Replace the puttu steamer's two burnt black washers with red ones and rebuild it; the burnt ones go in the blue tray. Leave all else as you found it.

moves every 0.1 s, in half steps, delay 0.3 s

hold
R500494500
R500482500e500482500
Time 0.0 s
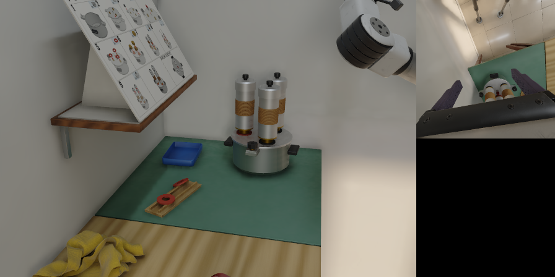C523 R606564557500600499466500406110e582540478

R500468500e500466500
R500464500e499462498
R500476500e499474498
hold
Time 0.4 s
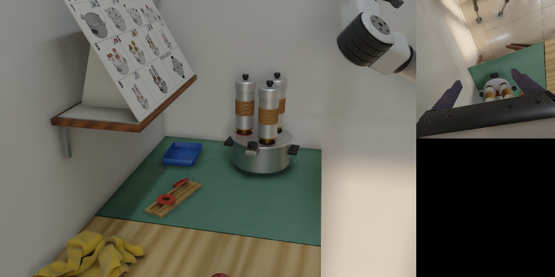C523 R606561557500600499466500406110e582537478

hold
hold
hold
hold
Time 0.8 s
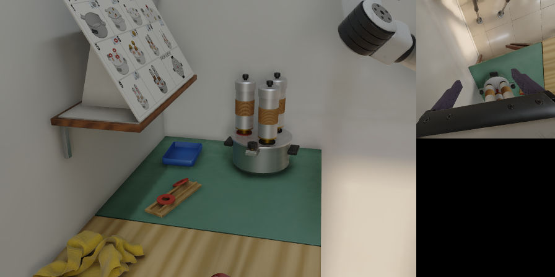C523 R606558557500600499466499406110e582534478

B504505500
B511514500
B518524500
B521529500
B520528500
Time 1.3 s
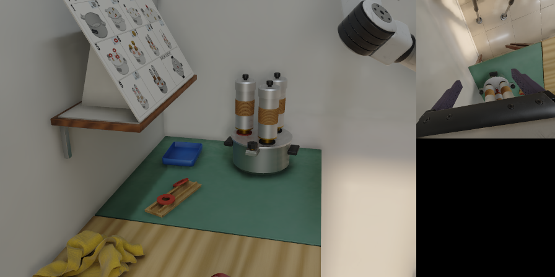C523 R605558556500600499466499406110e579534477

B515521500
B508510500
hold
hold
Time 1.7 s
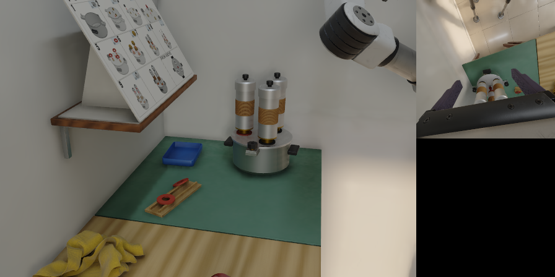C523 R592558547500600500466500406110e568534469

hold
hold
hold
hold
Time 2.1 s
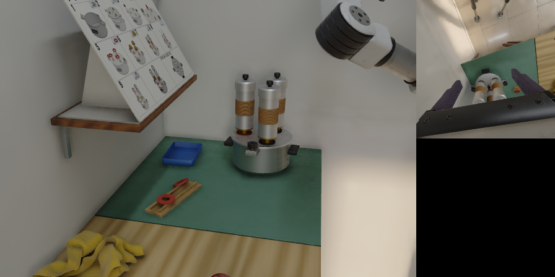C523 R592558548500600499466499406110e568534469

hold
R477516502510510506474
R449534504522522514500e494538454
R427550506529532519500e498552430
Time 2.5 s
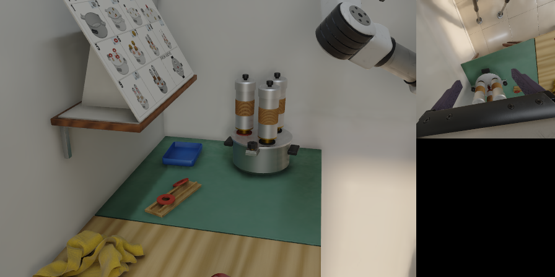C523 R592558548500600499466500406110e568534469

R421554506532536525500e507550417
R418556508533538528500e511562415
R416554509533536533500e509580421
R415556507532536534500
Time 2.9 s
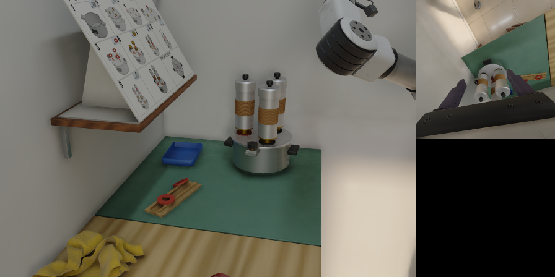C523 R580567549490598518448510415084e567543457

R417558506531534536500
R419564507530532539500
R426566507528530540500
R440560504521524534500
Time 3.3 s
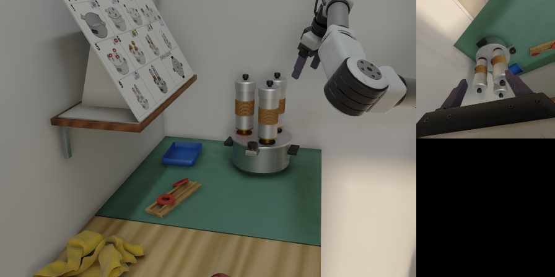C523 R561580551474585546423511437084e569562443

R457548503515516526500
R479528501510508515500
hold
hold
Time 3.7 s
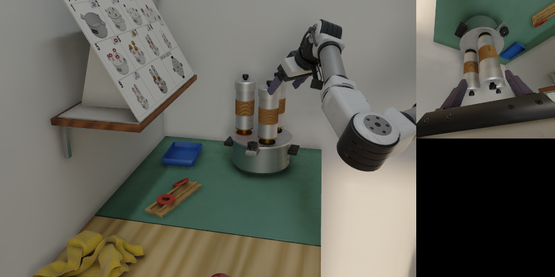C523 R550590551466573560414502450084e575583433

R500500500
hold
R494510505
R487528515
R483544526
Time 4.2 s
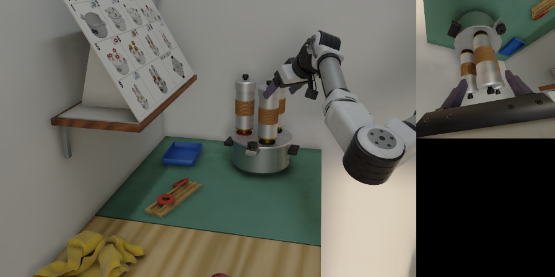C523 R550592551465570562413500451084e576585432

R480552532
R481548529
R485538525
R490528520
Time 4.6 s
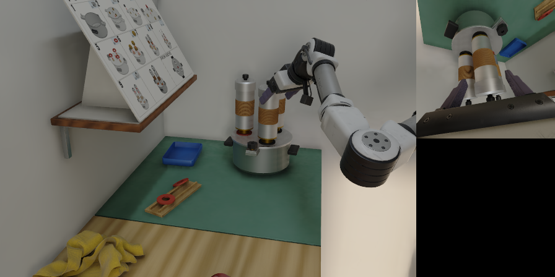C523 R546601557465570562413500451084e575589435

R490522516
R492516511
R498508505
hold
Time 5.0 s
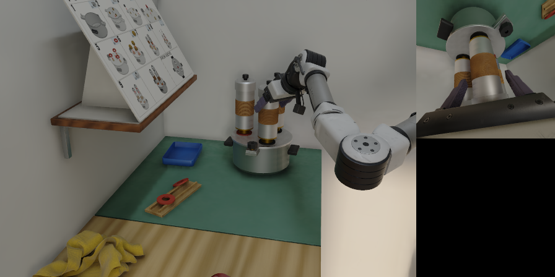C523 R544606560465570562413500451084e573592439

hold
R500500500500500500460
R500500500500500500460
R500500500500500500460
hold
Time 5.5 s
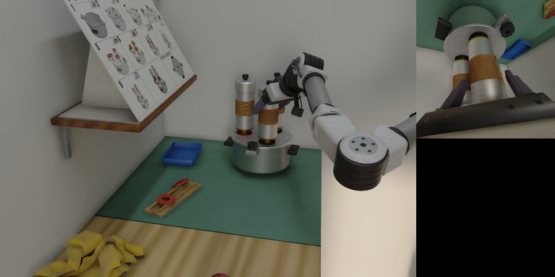C523 R544607561465570562413500451084e573592439

hold
R500500500500500500460
R500500500500500500460
R500500500500500500490
R500494500500500500490
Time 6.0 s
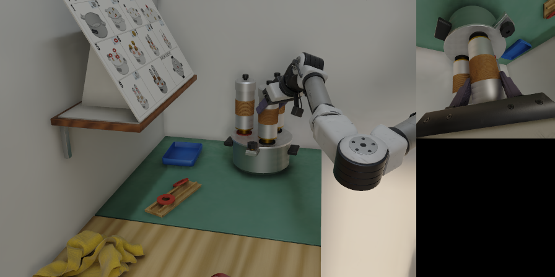C523 R544607561465570562413500451059e573592439

R500482500500500500490
R500470500e495486503
R500464500e493484508
R500472500
R500484500
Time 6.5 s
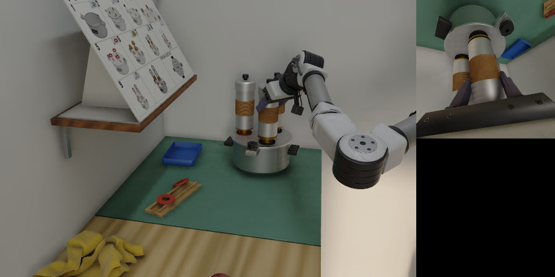C523 R544604561465571562413500451059e572590440

hold
hold
hold
hold
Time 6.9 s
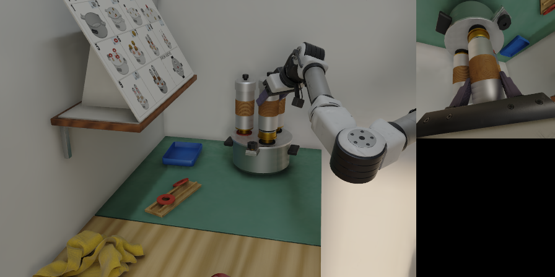C523 R544600561465570562413500451059e572589440

hold
R500464500
R500426500
R502386499
R501368497e482422522
R496358491500498500500
R488368479499496498500
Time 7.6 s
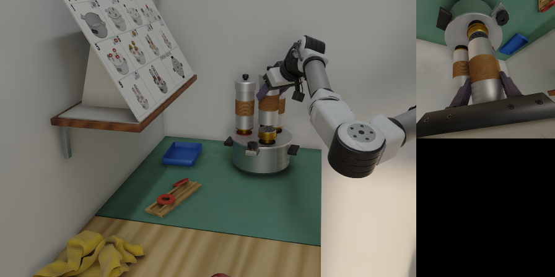C523 R543591561465571562413500451059e569580442

R466410438497486499500
R443456399496476497500
R427490373496470497500
R426502371496470497500
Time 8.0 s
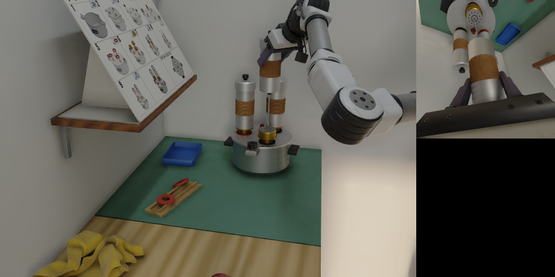C523 R542564558465571560414501449059e569565443

R427520375497468499500e544528439
R432538380497466499500
R440572393498468501500
R450598413499472503500
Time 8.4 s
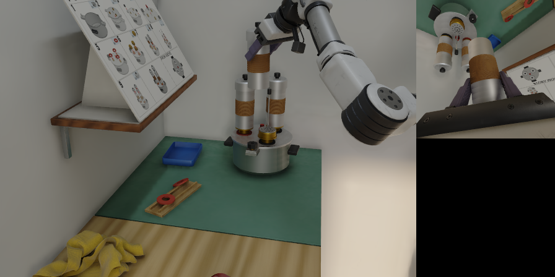C523 R528562533455574550426501433059e578567429

R464622438501474502500
R474632455501478502500
R481638465501480502500e541588483
R482638467501480502500e540592492
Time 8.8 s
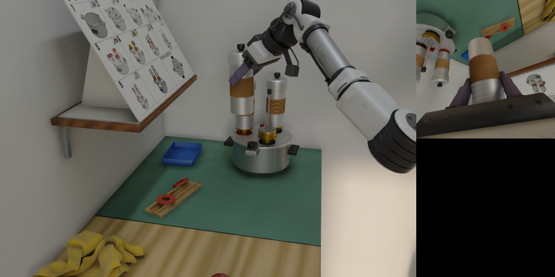C523 R516578513445573539442500418059e587580419

R483638468501480502500e541590498
R483636468502482504500e547584497
R484626472502484504500e546580503
R488612475502486504500e541570507
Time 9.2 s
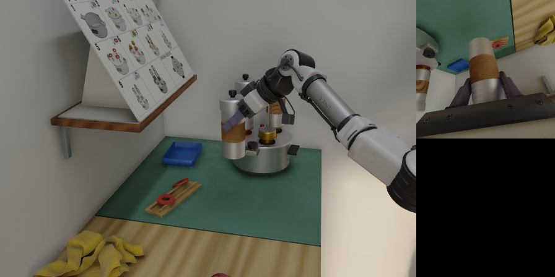C523 R512606505438572531455500411059e596598417

R493590486501490502500e533554509
R497568493e523538507
R499544498
R502526499
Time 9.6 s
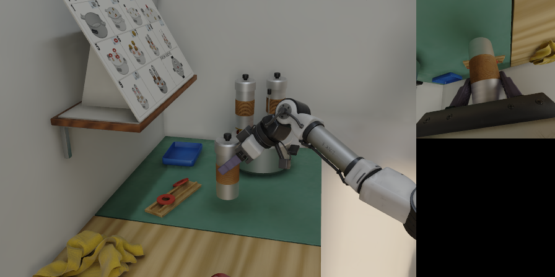C523 R509631500434571525465500406059e604612418

R502508499
R502502499
R500500500
hold
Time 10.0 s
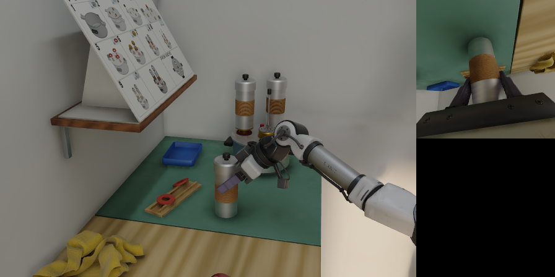C523 R509639500433570524465500406059e606616418

hold
R500500500500500500522
hold
hold
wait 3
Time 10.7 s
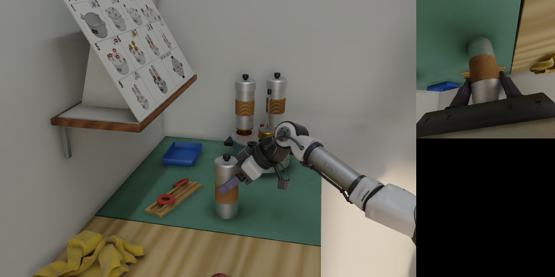C523 R509639500433570524465500406063e606616418

R510488498
R526464490
R541440485
R549426481e518470474
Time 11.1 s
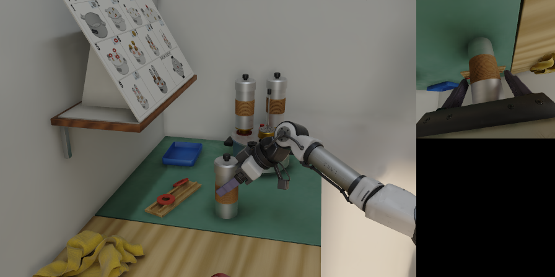C523 R510639500433570524465500406081e606615418

R540408486e503460479
R521386492e477442484
R506368499e459424488
R501362502e452414496
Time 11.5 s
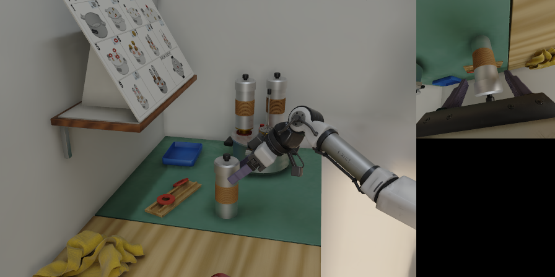C523 R519621496433570524466500406081e609609413

R503360507e452410501
R509362518e449408509
R520374542500502500503e445408519
R535396570e438412534
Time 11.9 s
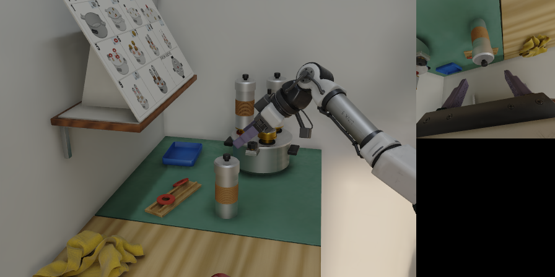C523 R519597496433571524466500406081e600593412

R551430598e431424550
R559464616e428436563
R563488623e427444575
R565498624e426448591
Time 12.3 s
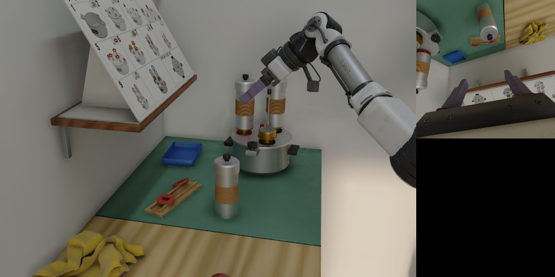C523 R526575509434571525465500406084e588575418

R566500626502502499500
R566500626
R566502626
R566500626e461416623
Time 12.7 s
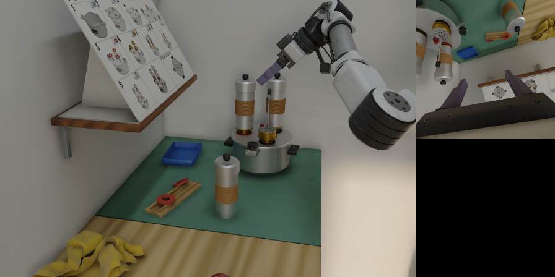C523 R539573534433570525465500406084e573564436

R565504624
R567506623
R560532613499502498500
R549566594e484504612
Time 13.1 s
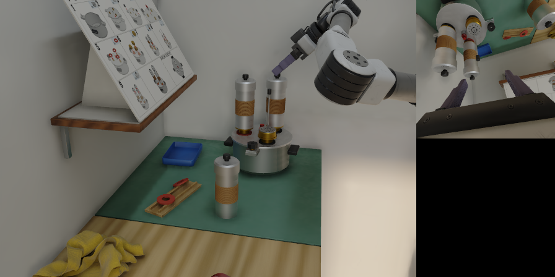C523 R552574560433570525465500406084e564549461

R532586562e485530576
R516582530
R504558509
R500528500
